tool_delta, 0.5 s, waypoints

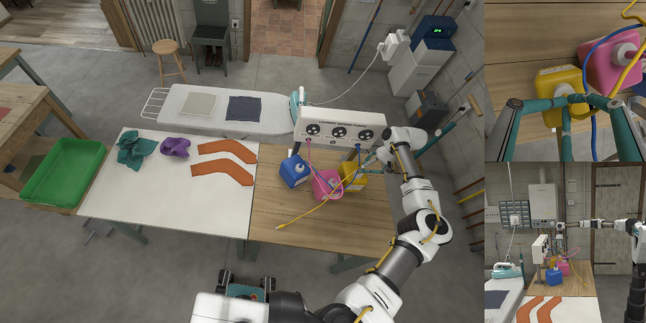R 582 966 554, -16 98 9, -73 -18 67, 4, tips 0 -2 197, 8 5 199, -11 9 199. Base. Camera 1152, 0 85 53, 100 0 0

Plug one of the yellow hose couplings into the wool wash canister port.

R500503497502502500496t500500500i493495497m513490497 B500500500
